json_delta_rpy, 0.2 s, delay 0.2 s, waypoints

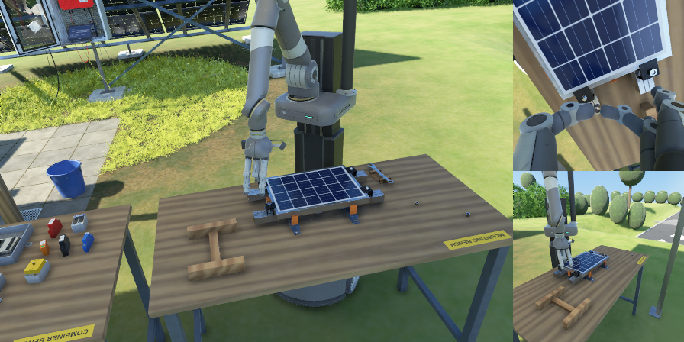R 479 50 129, 4 1 -100, 94 34 4, 8, tips 0 -18 158, 30 98 175, 0 13 159, -30 98 176. Base. Camera 1420 777 869, -67 -53 -51, -58 81 -9

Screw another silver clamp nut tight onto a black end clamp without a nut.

{"arm": {"position": {"x": -17.9, "y": -13.1, "z": -18.9}, "rotation": {"roll": -0.5, "pitch": 2.1, "yaw": 4.8}, "grip": 0.00, "thumb": {"thumb_x": 0.0, "thumb_y": 3.7, "thumb_z": -2.0}, "index": {"index_x": 0.0, "index_y": 0.9, "index_z": -0.6}, "middle": {"middle_x": 0.0, "middle_y": -6.1, "middle_z": -3.0}, "ring": {"ring_x": 0.0, "ring_y": 0.8, "ring_z": -0.5}}, "base": {"forward": -0.1, "left": 0.0, "turn_left": 0.0}}
